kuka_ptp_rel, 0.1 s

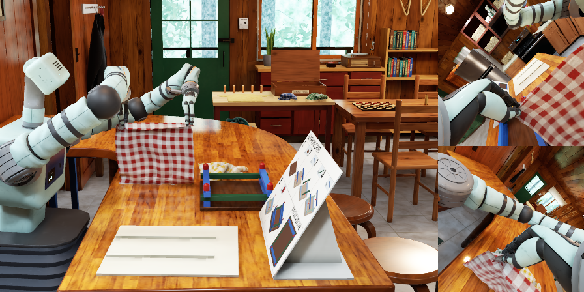R joints 127 33 -69 102 131 -58 28, 310 172 1238, 0 11 -99, 0 99 11, 0, tips 12 33 104, 18 40 105, 3 40 105. L joints 85 65 -39 83 153 -96 -8, 538 172 1237, 4 -26 -96, -15 95 -27, 0, tips 13 -32 105, 18 -42 105, 3 -36 104. Torso joints 263. Base. Camera 695 -1695 1626, -3 97 -24, 100 3 0

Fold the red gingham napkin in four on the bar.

R: PTP_REL {A1 -0.96, A2 1.16, A3 -0.47, A4 2.25, A5 -1.13, A6 0.58, A7 0.42}
L: PTP_REL {A1 -0.46, A2 -0.75, A3 -0.53, A4 1.27, A5 -2.05, A6 1.32, A7 0.41}
